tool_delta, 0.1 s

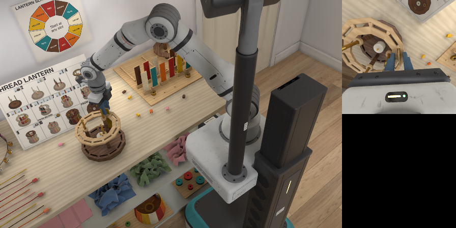R -368 952 960, 0 100 0, 34 0 94, 21. Base. Camera 1092, -6 72 69, 100 9 0

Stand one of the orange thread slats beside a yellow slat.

R495514465499500496500 B500500500
